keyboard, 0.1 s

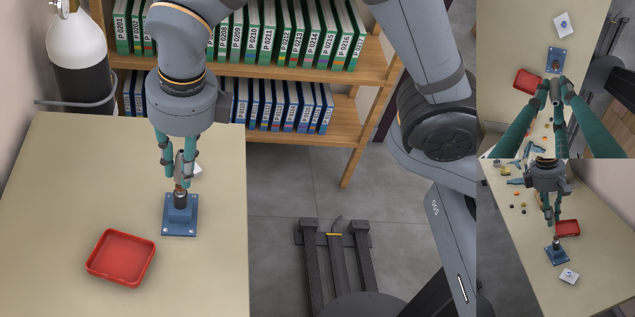R -37 613 489, 0 100 0, 59 0 81, 26. Camera 781, 7 76 65, 100 -10 0

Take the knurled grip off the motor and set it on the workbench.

> d4 f11 s17 e1 x26
